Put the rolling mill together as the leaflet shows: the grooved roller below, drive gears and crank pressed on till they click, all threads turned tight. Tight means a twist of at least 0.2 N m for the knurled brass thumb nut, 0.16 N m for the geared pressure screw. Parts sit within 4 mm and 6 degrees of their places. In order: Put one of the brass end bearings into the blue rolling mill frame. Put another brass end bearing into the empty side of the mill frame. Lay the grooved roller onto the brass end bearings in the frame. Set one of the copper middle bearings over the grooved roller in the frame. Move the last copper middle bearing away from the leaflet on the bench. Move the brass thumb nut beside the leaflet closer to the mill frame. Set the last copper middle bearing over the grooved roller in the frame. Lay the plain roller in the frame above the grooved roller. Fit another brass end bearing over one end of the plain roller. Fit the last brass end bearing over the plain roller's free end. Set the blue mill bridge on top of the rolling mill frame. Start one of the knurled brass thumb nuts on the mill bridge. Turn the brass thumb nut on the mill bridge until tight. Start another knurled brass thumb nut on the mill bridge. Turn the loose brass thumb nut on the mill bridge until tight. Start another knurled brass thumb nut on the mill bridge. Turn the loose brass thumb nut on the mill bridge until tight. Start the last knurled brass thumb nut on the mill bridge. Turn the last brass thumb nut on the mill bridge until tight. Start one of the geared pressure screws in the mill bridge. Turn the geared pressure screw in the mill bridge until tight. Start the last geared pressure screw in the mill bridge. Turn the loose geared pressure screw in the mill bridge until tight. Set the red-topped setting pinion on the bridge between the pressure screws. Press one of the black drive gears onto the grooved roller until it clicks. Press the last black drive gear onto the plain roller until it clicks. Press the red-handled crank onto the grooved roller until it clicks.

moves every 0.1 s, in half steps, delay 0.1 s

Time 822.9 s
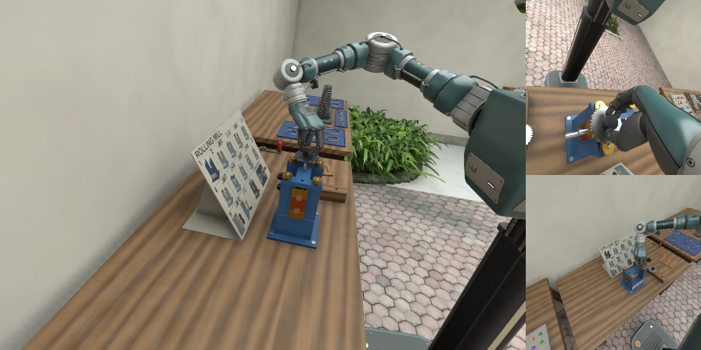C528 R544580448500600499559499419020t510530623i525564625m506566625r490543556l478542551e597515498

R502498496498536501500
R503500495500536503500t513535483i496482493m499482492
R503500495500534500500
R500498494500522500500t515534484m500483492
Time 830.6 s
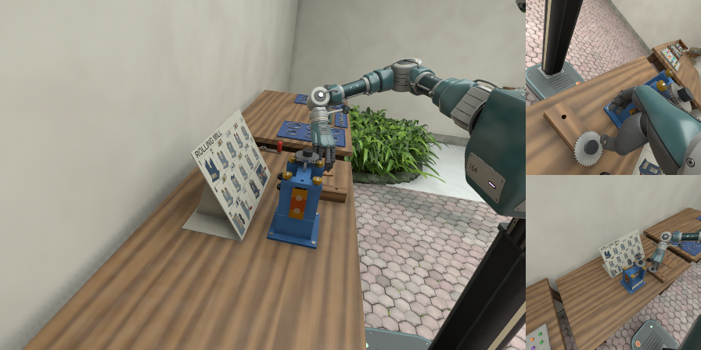C528 R562608480500600499519499402045t515517624i524577625m506578625r490540566l479539559e627534515

R485530519
R494512505
hold
hold
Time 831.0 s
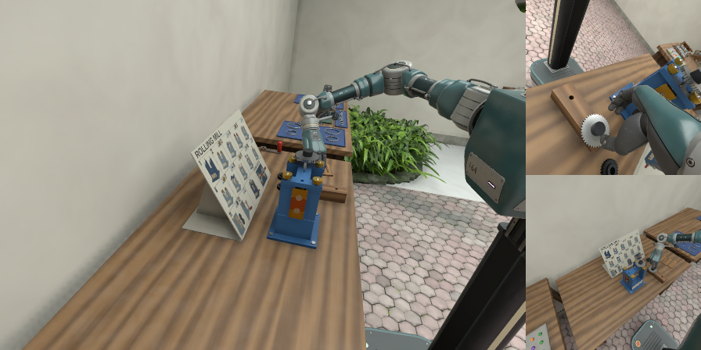C528 R559614484500600499522499402045t515517624i524577625m506578625r490540566l479539559e624535514

hold
hold
hold
R503498497
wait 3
R501516502
R498534504502498499500
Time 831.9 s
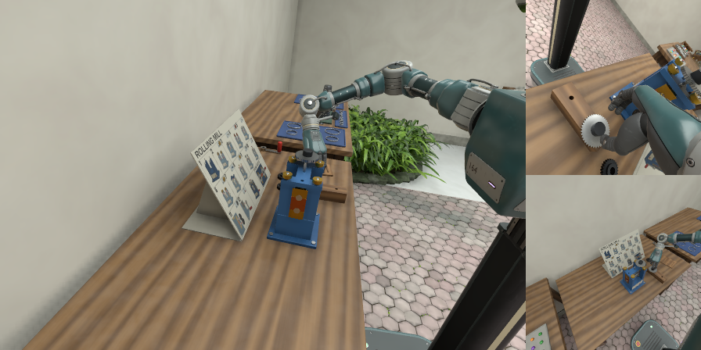C528 R559614484499600500522500402045t515517624i524577625m506578625r490540566l479539559e624535514

R498544504
R498542501
R503536500500500500500
R502528499
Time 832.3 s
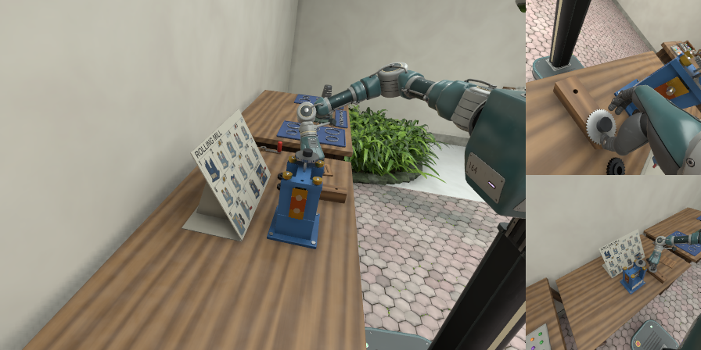C528 R559622485500600500523500403045t515517624i524577625m506578625r490540566l479539559e621537513

R502516499
hold
hold
hold
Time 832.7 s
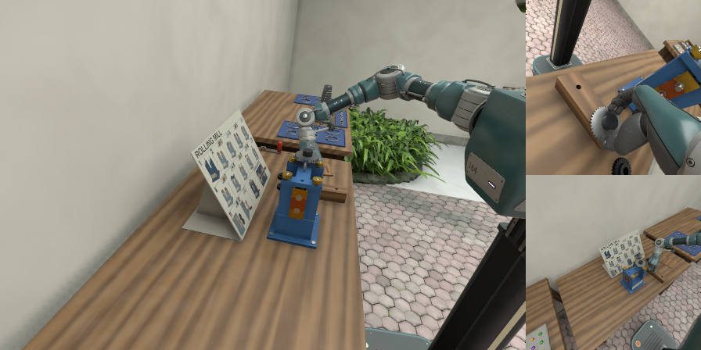C528 R559626486500600500523500403045t515517624i524577625m506578625r490540566l479539559e619539513

Rt500505500i500495500m500495500
Rt500511500i500489500m500490500
Rt500511500i500488500m500489500
Rt500510500i500489500m500489500
Rt500502500i500498500m500496500
